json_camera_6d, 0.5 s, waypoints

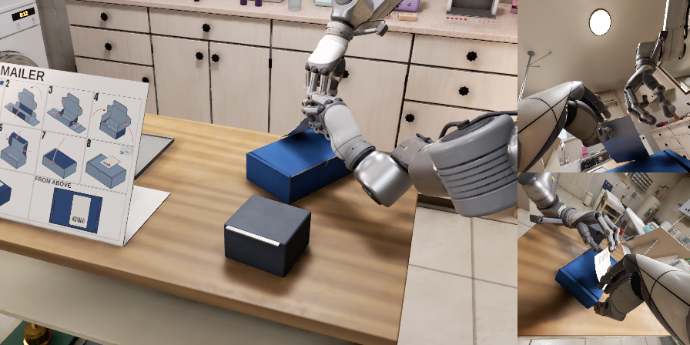R 156 -165 1217, -1 86 51, -63 39 -67, 24, tips 15 31 134, 26 71 135, 7 71 135, -11 44 72. L 113 -121 1107, -52 -17 84, 27 90 35, 18, tips 16 -33 134, 26 -67 136, 6 -68 135, -11 -43 71. Base. Camera 1410, 1 -86 -51
{"right": {"position": [0.156, -0.165, 1.217], "rotation": [0.774, 0.329, -0.541, -0.633, 0.388, -0.670], "gripper": 0.024, "thumb": [0.015, 0.031, 0.134], "index": [0.026, 0.071, 0.135], "middle": [0.007, 0.071, 0.135], "ring": [-0.011, 0.044, 0.072]}, "left": {"position": [0.113, -0.121, 1.107], "rotation": [0.811, -0.403, 0.425, 0.266, 0.900, 0.346], "gripper": 0.018, "thumb": [0.016, -0.033, 0.134], "index": [0.026, -0.067, 0.136], "middle": [0.006, -0.068, 0.135], "ring": [-0.011, -0.043, 0.071]}, "base": [0.000, 0.000, 0.000]}

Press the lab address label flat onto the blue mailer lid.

{"right": {"position": [0.156, -0.165, 1.216], "rotation": [0.774, 0.330, -0.540, -0.633, 0.391, -0.668], "gripper": 0.024, "thumb": [0.016, 0.031, 0.134], "index": [0.025, 0.071, 0.135], "middle": [0.007, 0.071, 0.136], "ring": [-0.011, 0.044, 0.072]}, "left": {"position": [0.123, -0.098, 1.109], "rotation": [0.803, -0.408, 0.433, 0.267, 0.898, 0.350], "gripper": 0.017, "thumb": [0.016, -0.033, 0.135], "index": [0.025, -0.067, 0.136], "middle": [0.006, -0.067, 0.135], "ring": [-0.011, -0.043, 0.071]}, "base": [0.000, 0.000, 0.000]}
